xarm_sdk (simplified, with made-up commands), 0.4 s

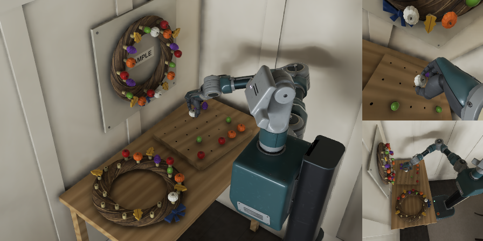R 556 -402 143, 3 0 -100, 90 -44 3, 22, tips 15 21 124, 15 71 125, 6 44 66, -10 42 58, -22 40 53. Base. Camera -247 903 1317, 43 -65 -62, -83 -56 0
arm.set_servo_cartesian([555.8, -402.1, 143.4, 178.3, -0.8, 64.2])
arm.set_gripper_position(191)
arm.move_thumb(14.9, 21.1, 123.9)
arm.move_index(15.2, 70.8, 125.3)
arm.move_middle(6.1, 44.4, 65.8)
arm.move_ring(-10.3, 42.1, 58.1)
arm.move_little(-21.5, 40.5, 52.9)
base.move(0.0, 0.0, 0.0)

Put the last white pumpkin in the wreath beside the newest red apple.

arm.set_servo_cartesian([576.4, -284.5, 149.7, 178.6, -0.4, 64.2])
arm.set_gripper_position(54)
arm.move_thumb(15.1, 26.9, 123.0)
arm.move_index(15.9, 64.8, 124.2)
arm.move_ring(-10.5, 42.3, 58.0)
arm.move_little(-21.2, 40.4, 52.9)
base.move(0.0, -0.2, 0.0)
